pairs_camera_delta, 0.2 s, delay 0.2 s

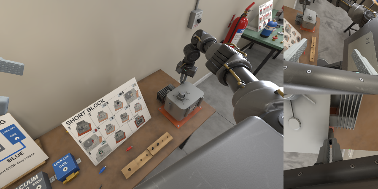R 264 -88 898, 0 64 77, -83 -43 36, 8. L -192 -17 198, 78 16 60, 47 48 -74, 110. Base. Camera 805, 0 -64 -77

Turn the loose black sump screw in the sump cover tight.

R: position x=+0 y=-1 z=+1 rotation rx=+0.6 ry=+2.5 rz=+3.9 grip=+10 | L: position x=+0 y=+0 z=+0
